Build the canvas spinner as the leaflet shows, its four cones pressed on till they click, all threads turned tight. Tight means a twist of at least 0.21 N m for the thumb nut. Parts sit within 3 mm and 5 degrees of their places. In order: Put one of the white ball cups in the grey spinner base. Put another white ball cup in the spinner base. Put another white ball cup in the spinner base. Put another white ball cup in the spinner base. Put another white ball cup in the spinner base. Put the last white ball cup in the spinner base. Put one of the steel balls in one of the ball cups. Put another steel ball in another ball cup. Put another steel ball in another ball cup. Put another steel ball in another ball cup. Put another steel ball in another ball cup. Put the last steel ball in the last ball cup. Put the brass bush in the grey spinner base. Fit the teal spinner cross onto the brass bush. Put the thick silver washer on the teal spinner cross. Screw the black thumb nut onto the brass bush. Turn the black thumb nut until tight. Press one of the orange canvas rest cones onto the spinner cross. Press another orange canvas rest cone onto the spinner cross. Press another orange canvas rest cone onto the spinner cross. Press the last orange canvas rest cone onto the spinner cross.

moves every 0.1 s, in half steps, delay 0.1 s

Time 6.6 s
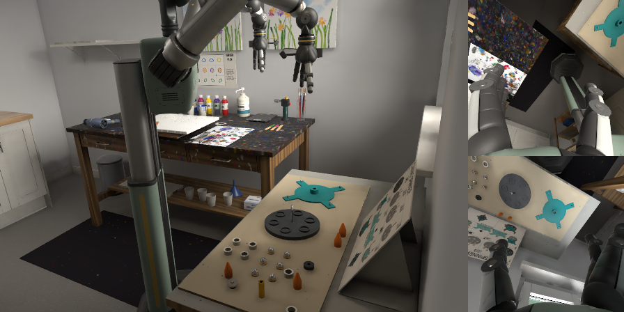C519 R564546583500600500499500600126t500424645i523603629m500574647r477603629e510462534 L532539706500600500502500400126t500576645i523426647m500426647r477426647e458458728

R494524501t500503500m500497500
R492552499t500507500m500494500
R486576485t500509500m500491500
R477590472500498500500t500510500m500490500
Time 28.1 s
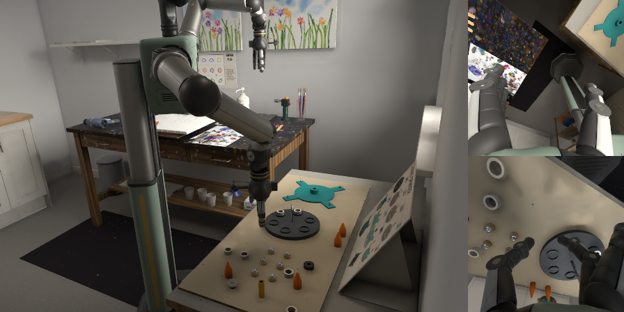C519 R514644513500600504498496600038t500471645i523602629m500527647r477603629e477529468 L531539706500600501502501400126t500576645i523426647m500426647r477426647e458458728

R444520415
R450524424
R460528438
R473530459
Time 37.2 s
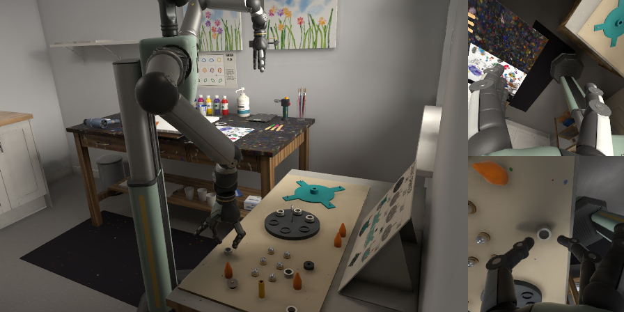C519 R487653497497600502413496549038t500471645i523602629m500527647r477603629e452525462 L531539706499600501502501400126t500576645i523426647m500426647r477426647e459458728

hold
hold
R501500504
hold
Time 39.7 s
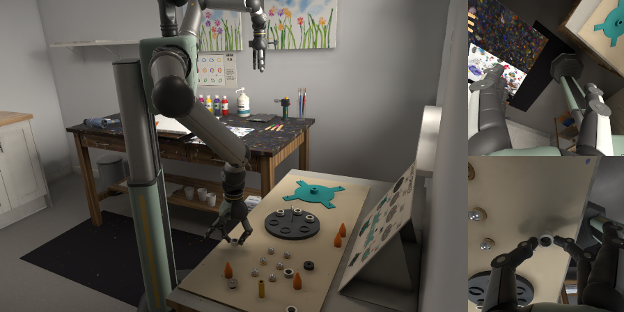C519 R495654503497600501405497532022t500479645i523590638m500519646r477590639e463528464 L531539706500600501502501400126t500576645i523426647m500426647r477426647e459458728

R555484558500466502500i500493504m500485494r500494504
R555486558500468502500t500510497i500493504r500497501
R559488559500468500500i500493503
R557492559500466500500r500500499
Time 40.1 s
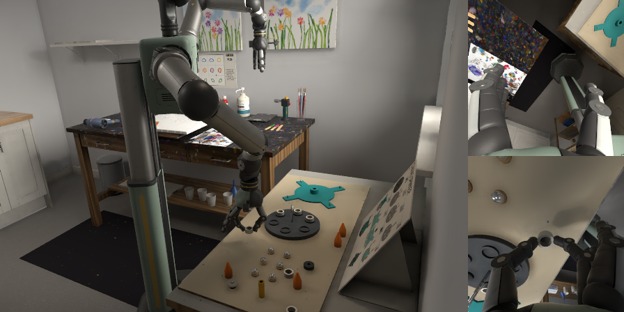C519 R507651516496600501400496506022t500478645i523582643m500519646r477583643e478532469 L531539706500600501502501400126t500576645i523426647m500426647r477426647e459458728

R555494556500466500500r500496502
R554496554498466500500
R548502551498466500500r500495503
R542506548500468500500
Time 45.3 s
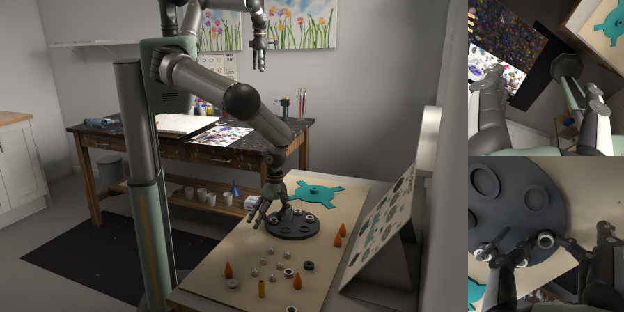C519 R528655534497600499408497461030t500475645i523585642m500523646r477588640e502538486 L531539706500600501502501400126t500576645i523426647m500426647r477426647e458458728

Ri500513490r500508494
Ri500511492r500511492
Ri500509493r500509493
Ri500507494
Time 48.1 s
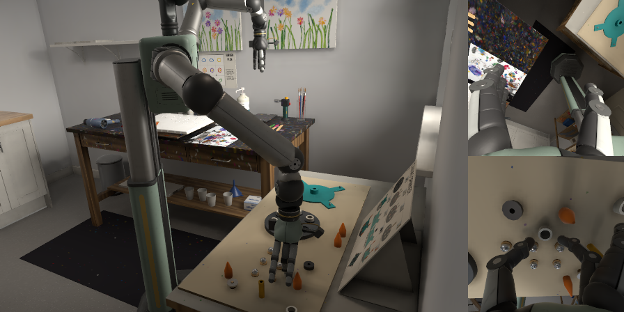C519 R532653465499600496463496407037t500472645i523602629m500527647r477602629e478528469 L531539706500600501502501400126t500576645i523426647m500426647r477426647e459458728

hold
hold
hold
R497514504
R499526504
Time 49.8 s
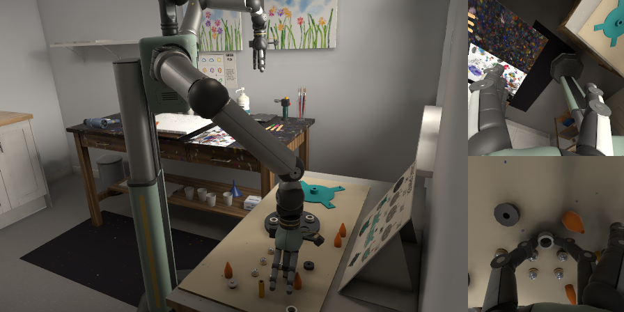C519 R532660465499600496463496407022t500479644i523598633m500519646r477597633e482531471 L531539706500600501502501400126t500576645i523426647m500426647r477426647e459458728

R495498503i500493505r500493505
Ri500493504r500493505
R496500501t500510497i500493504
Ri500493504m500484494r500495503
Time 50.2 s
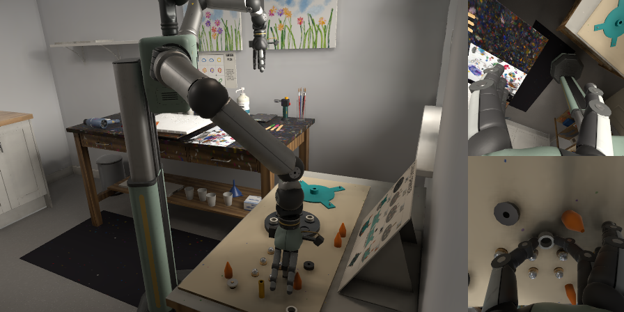C519 R532660465499600496463496407022t500480645i523589639m500519646r477590639e482531471 L531539706500600501502501400126t500576645i523426647m500426647r477426647e459458728

Ri500493504
Ri500493504
R497488506i500493503r500496502
R499466508
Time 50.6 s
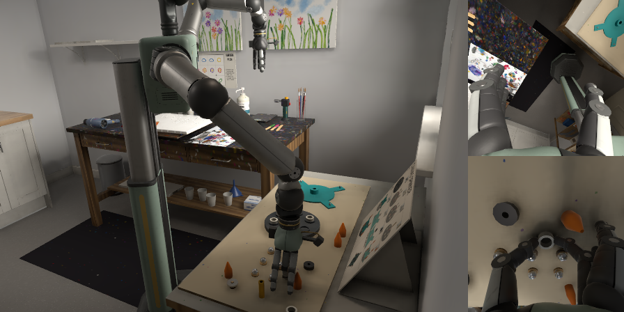C519 R532659465498600496463496407022t500479645i523582643m500519646r477586642e482531471 L531539706500600501502501400126t500576645i523426647m500426647r477426647e459458728

R503446517500502500500
R508432536500506500500r500497502
R518430558500510500500
R527446578500510500500
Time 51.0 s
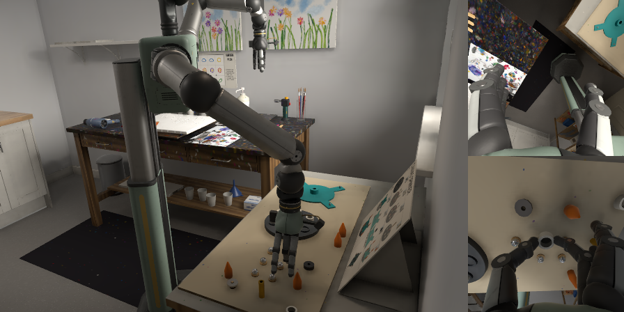C519 R534647470499600496460496408022t500479645i523578645m500519646r477583643e478527468 L531539706500600501502501400126t500576645i523426647m500426647r477426647e459458728

R533468591500510502500r500500499e542494517
R534484595500512502500e556500526
R536496596500512500500e558506530
R532508597500512500500r500497501
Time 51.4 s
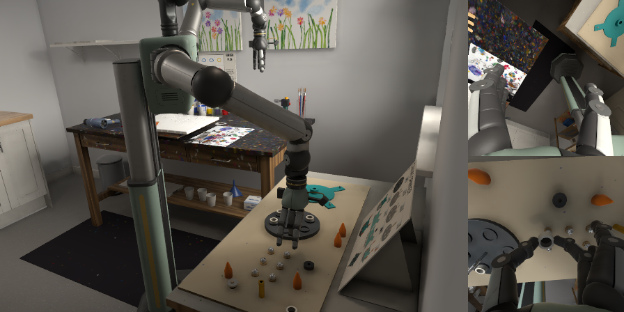C519 R541640490498600496453496412022t500479645i523578645m500519646r477581643e485525471 L532539706500600501502501400126t500576645i523426647m500426647r477426647e459458728

R530518595500512500500
R533526593500512500500
R531532589500510500500
R526534573500510500500
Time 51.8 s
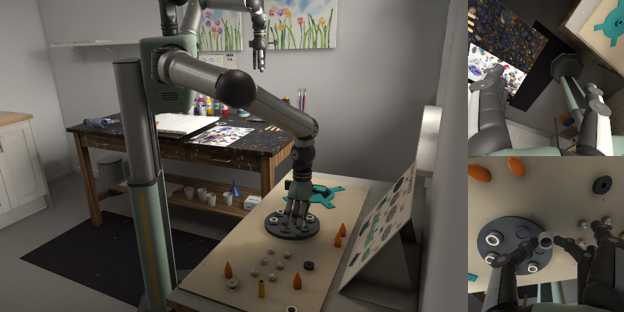C519 R549645510498600496445496417022t500479645i523578645m500519646r477579645e499528481 L531539706500600501502501400126t500576645i523426647m500426647r477426647e458458728

R519534554500508498500
R510532536500506498500
R503524519
hold
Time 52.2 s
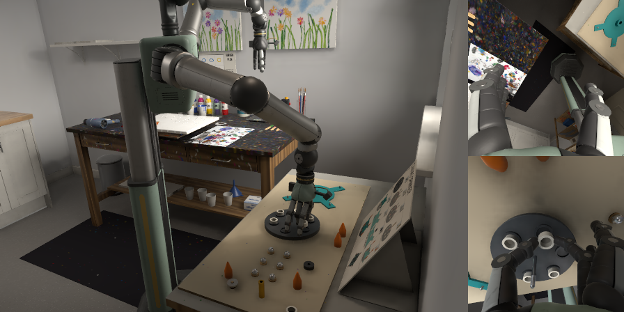C519 R553652521498600497440496420022t500479645i523578645m500519646r477578645e507534489 L531539706499600501502501400126t500576645i523426647m500426647r477426647e458458728

hold
hold
hold
R500506502
R500510500
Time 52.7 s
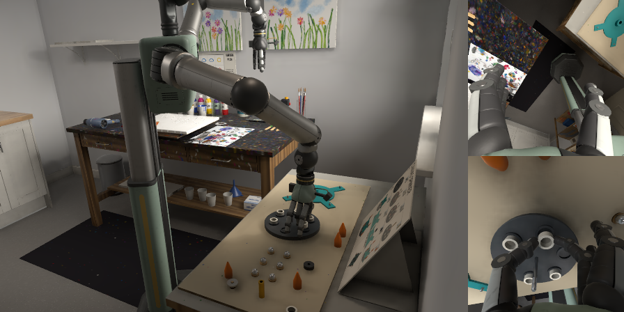C519 R553653521498600497440496420022t500479645i523578645m500519646r477578645e508535490 L531539706500600501502501400126t500576645i523426647m500426647r477426647e458458728

R500510500
R498508502t500507498m500488496
R498506502t500503499m500496499
R498504502t500499500m500501500
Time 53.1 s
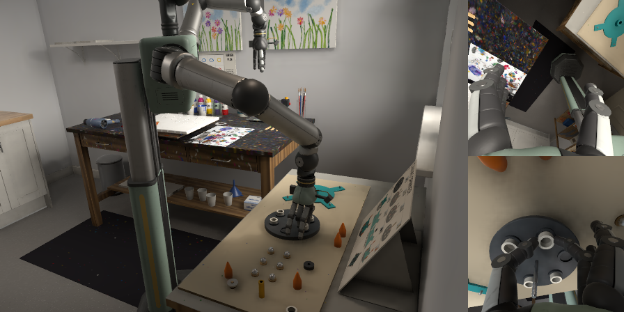C519 R553655521498600497440496420022t500479645i523578645m500519646r477578645e508536491 L531539706500600501502501400126t500576645i523426647m500426647r477426647e458458728

hold
Rt500499500
Rt500499500m500501500
Rt500497500i500502499m500503500r500502499
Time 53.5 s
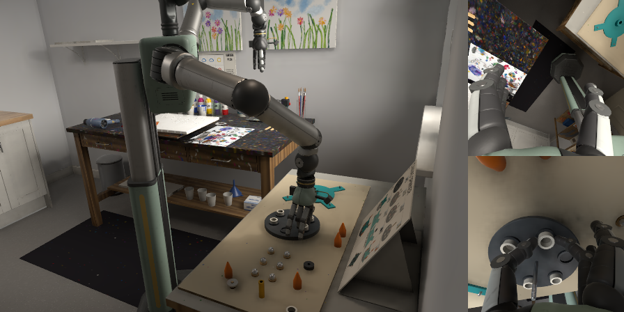C519 R553655521498600497440496420026t500478645i523578645m500521647r477578645e508536491 L531539706500600501502501400126t500576645i523426647m500426647r477426647e458458728

Rt500494500i500509496m500505500r500509495
Rt500495500i500513493r500516491
Ri500517490r500516490
R498496502i500515490m500501500r500514491
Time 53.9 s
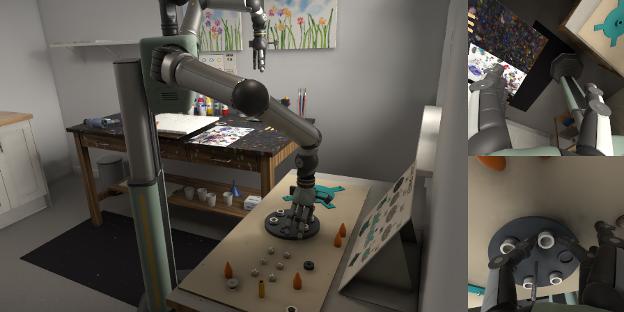C519 R553655521498600497440496420034t500474645i523585641m500525647r477586641e508536491 L531539706500600501502501400126t500576645i523426647m500426647r477426647e458458728

R495480493500502500500t500499500i500512492m500501500r500509494
R491464480500506500500t500499500i500507494r500506495
R482460450500514500500r500503497
R475464423500524500500i500502498r500503498
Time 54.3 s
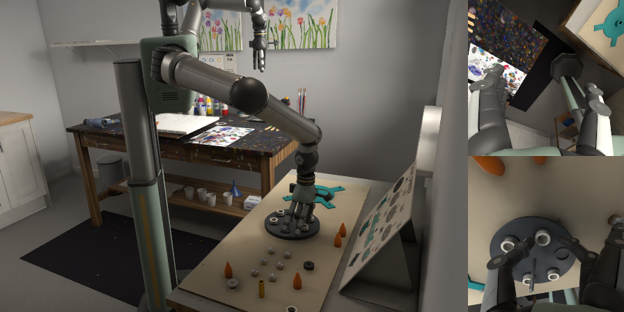C519 R553651518498600497439496421037t500472645i523601631m500526647r477600631e506534488 L531539706499600501502501400126t500576645i523426647m500426647r477426647e458458728

R469472407500526500500r500502498
R468482403500524500500r500503497e443482454
R468488401500524500500e452486463
R471490400500524500500i500504497
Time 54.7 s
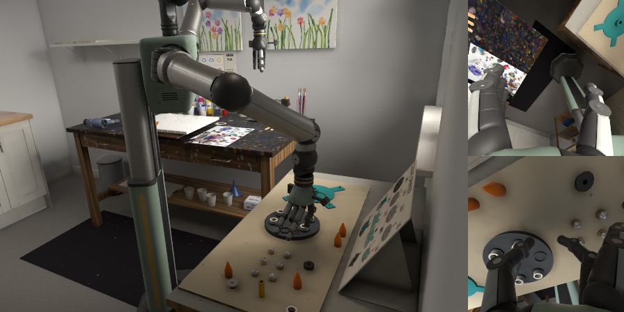C519 R547645499498600497426496433037t500472645i523600632m500527647r477601630e494529477 L531539706500600501502501400126t500576645i523426647m500426647r477426647e458458728

R470496402500522500500
R468500401500522500500i500502498
R469500399500524500500
R467504399498524500500
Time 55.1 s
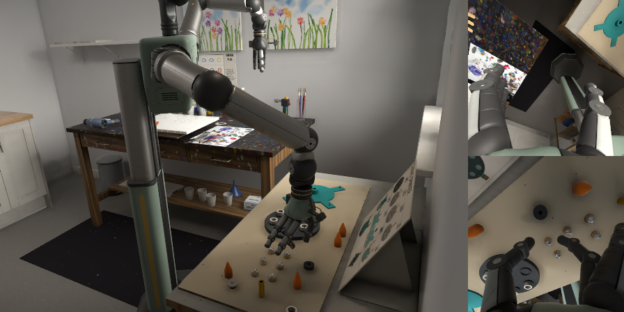C519 R541644476497600498415497447037t500472645i523603629m500527647r477602629e483527471 L531539706500600501502501400126t500576645i523426647m500426647r477426647e458458728

R467506399498522500500
R468508401500522500500
R468512401500524500500
R470514405498524500500
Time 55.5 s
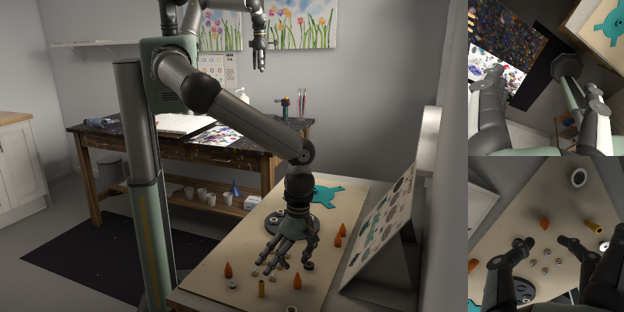C519 R534645453497600499407496464037t500472645i523603629m500527647r477602629e478528469 L531539706500600501502501400126t500576645i523426647m500426647r477426647e458458728

R472518416498524500500
R473522430500522500500
R480524452500516500500
R486524475498510500500
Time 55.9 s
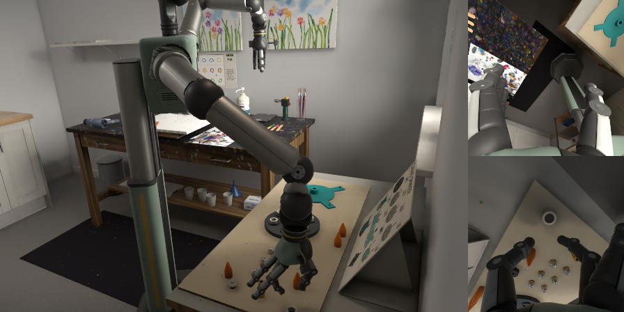C519 R529650433496600500402496481037t500472645i523603629m500527647r477602629e480532470 L531539706500600501502501400126t500576645i523426647m500426647r477426647e458458728

R491514492
R493502503498502500500
hold
hold
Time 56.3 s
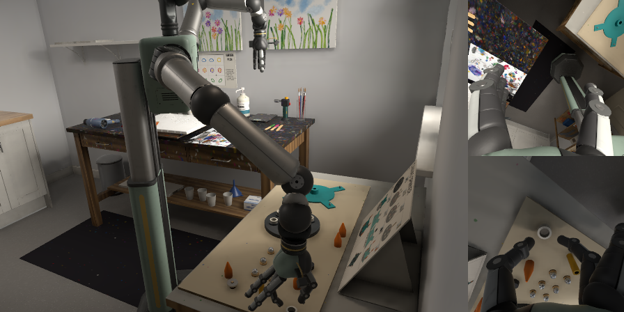C519 R528653429496600500401496485037t500472645i523603629m500527647r477602629e482536472 L531539706500600501502501400126t500576645i523426647m500426647r477426647e458458728

R495514503
R496528499e538544529
R495528503
R497518506500500500500t500502500m500498500
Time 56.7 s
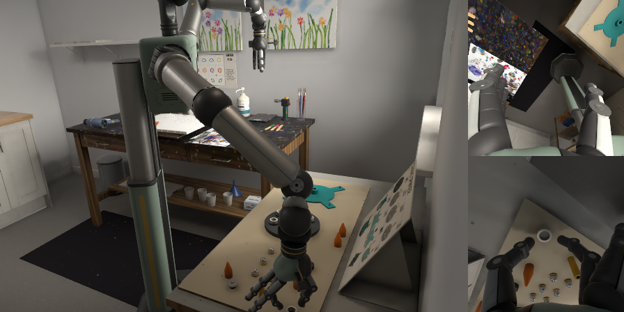C519 R528657428496600500401496485037t500472645i523603629m500527647r477602629e485538474 L531539706500600501502501400126t500576645i523426647m500426647r477426647e458458728

R493510507t500505500m500495500
R491502507m500495500
Rt500505500m500495500
Rt500505500m500495500
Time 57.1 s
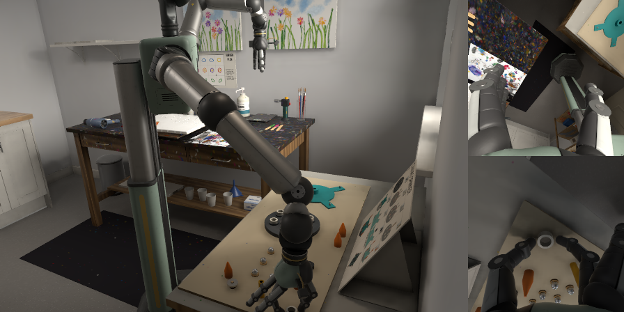C519 R528660428496600500401496485031t500475645i523603629m500523647r477602629e486541475 L531539706500600501502501400126t500576645i523426647m500426647r477426647e458458728

Rt500501499m500497499
Rt500505499i500497502m500492498r500498502
Rt500509497i500494505m500486495r500494505
Rt500511497i500494505m500484495
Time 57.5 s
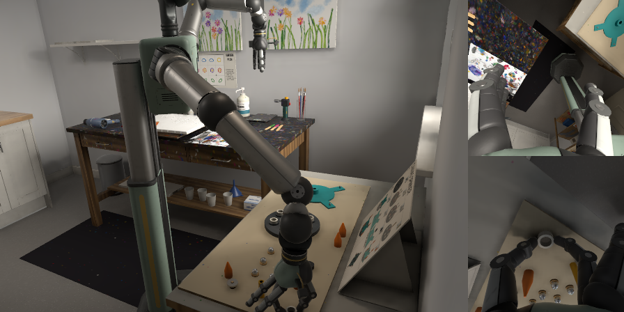C519 R528660428496600500401496485024t500478645i523602629m500520646r477602629e486541475 L531539706500600501502501400126t500576645i523426647m500426647r477426647e458458728

R493494507i500494505r500494505
R494478509t500511497i500494505m500485495r500494505
R495456515i500493505r500493505
R496438534i500493504r500493505
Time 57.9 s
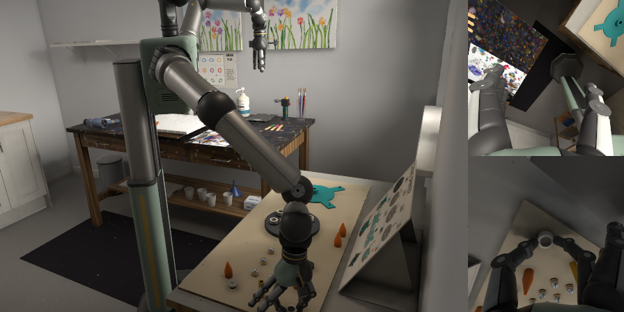C519 R528658428496600500401496485022t500479645i523595635m500519646r477595635e486539474 L531539706500600501502501400126t500576645i523426647m500426647r477426647e458458728

R497432554i500493504r500493504
R500440573t500509497i500493504r500493504
R503454588i500493504m500486495r500494503
R507466599i500493504r500494503
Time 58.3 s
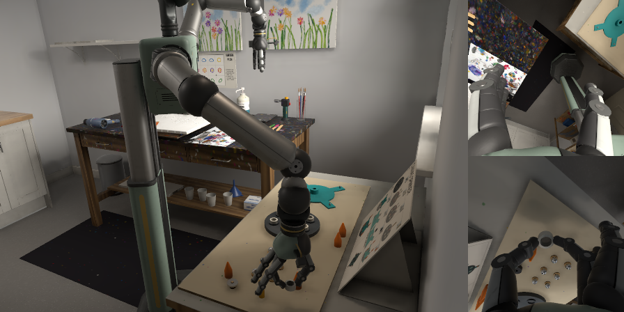C519 R529644438497600499401497485022t500479645i523587640m500519646r477587641e475528467 L531539706500600501502501400126t500576645i523426647m500426647r477426647e458458728

R507478601i500494503r500495503
R506488605t500508497i500495502r500495502
R506494605m500487495
R507500603
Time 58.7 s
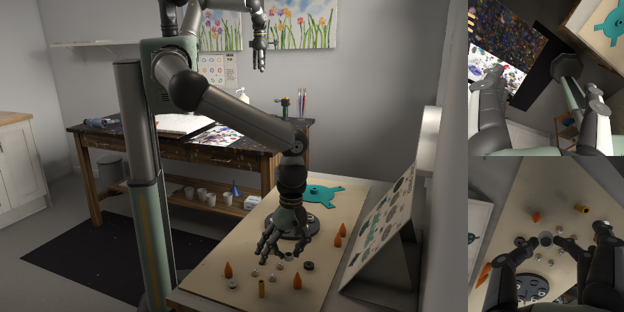C519 R531638460496600499401496485022t500479645i523579644m500519646r477581644e471525466 L531539706499600501502501400126t500576645i523426647m500426647r477426647e458458728

R506504605
R506508605t500510497m500486495r500499501
R507510603e538504515
R507516603m500485494e545508520
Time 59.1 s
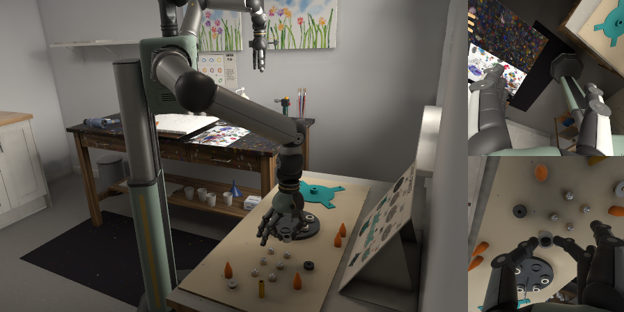C519 R533639482496600499401496485022t500479645i523577645m500519646r477578645e476527468 L531539706500600501502501400126t500576645i523426647m500426647r477426647e458458728

R509518601
R505524600
R506526596m500485495
R506530584
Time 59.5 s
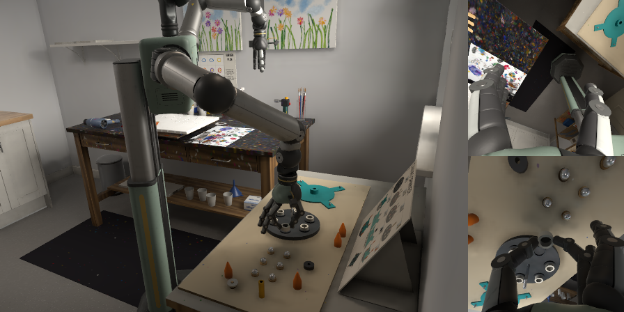C519 R535643504496600499401496485022t500479645i523577645m500518646r477577646e487529473 L531539706500600501502501400126t500576645i523426647m500426647r477426647e458458728

R504534572
R502532547
R501528527
R500516512
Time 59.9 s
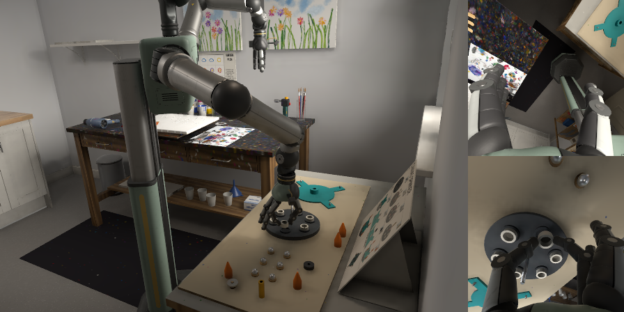C519 R536650519496600500401496485022t500479645i523577645m500519646r477577646e496535480 L531539706500600501502501400126t500576645i523426647m500426647r477426647e458458728

hold
Rt500509497m500486495
R497498504
R497500504
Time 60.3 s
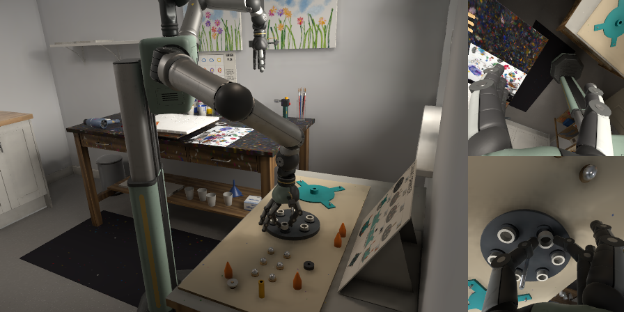C519 R536652521496600500401496485022t500479645i523577645m500519646r477577646e497536481 L531539706500600501502501400126t500576645i523426647m500426647r477426647e458458728

R500504500
R500510498
R500512500
R498510502t500507498m500490497
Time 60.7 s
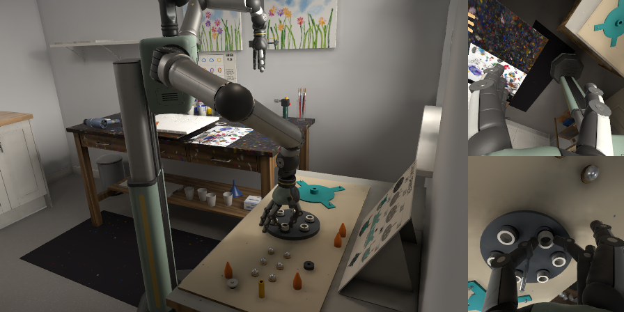C519 R537654520496600500401496485022t500479645i523577645m500519646r477577646e497537481 L531539706500600501502501400126t500576645i523426647m500426647r477426647e458458728

R498508502t500502499m500496499
Rt500499500m500501500
R495502503
Rt500499500m500501500
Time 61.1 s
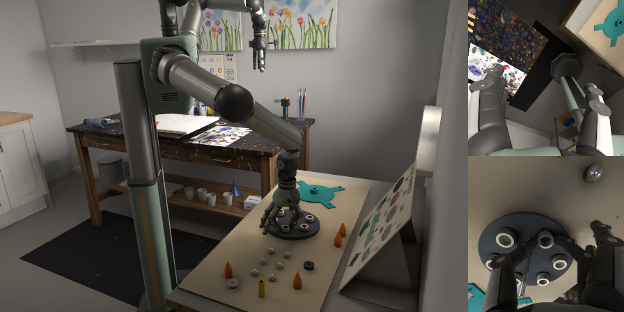C519 R537655520496600500401496485025t500478645i523577645m500520647r477577646e497538482 L531539706500600501502501400126t500576645i523426647m500426647r477426647e458458728

Rt500499500
Rt500497500m500503500
Rt500494500i500508496m500505500r500508496
Rt500494500i500514492m500505500r500514492
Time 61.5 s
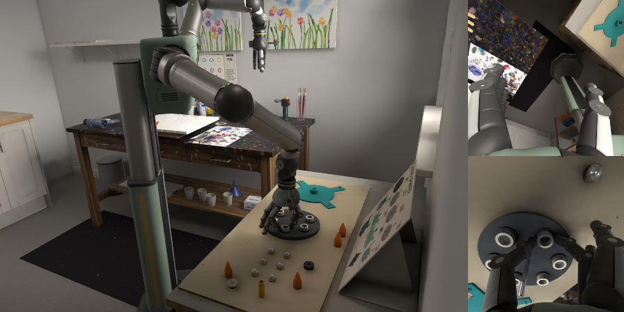C519 R537655520496600500401496485028t500476645i523577645m500522647r477578646e497538481 L531539706500600501502501400126t500576645i523426647m500426647r477426647e458458728

Rt500497500i500514492r500514492
R498498502i500513492r500513491
R495484495t500501500i500510494r500512491
R489470484t500502500i500511492m500498500r500511492
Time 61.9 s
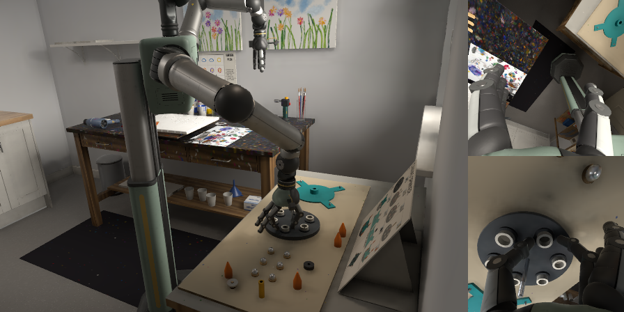C519 R536654520496600500401496485036t500472645i523594636m500526647r477593636e497538481 L531539706500600501502501400126t500576645i523426647m500426647r477426647e458458728

R474468463
R461472443t500505499i500502498m500492498r500501499
R453482429t500503500i500501499m500498500r500501499e433472456
R452494427t500504499m500494498r500499500
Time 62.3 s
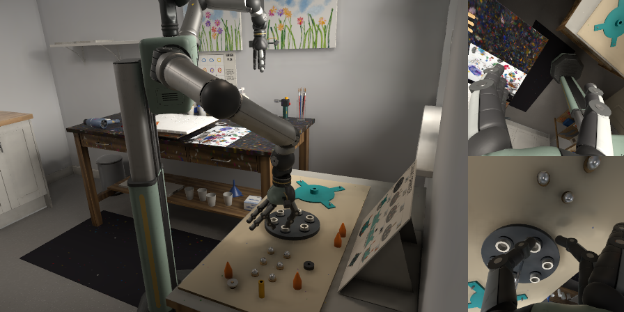C519 R530648510496600500401496485029t500474645i523601630m500521646r477601630e489533475 L531539706499600500502501400126t500576645i523426647m500426647r477426647e458458728

R457508434t500500501m500502501r500502499
R463520447i500501499
R477524468t500499500
R488524486
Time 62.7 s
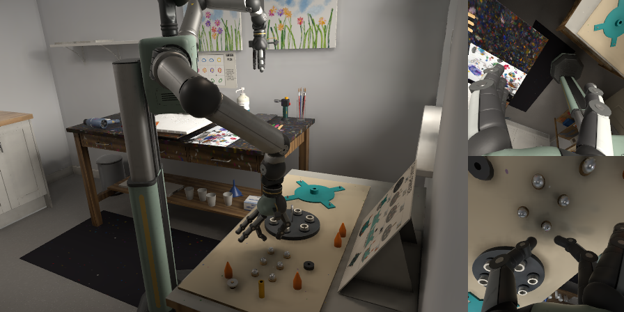C519 R522650496496600500401496485029t500475645i523602630m500522647r477603629e477530468 L531539706500600501502501400126t500576645i523426647m500426647r477426647e458458728

R494516497
hold
hold
R498500502
R498502502
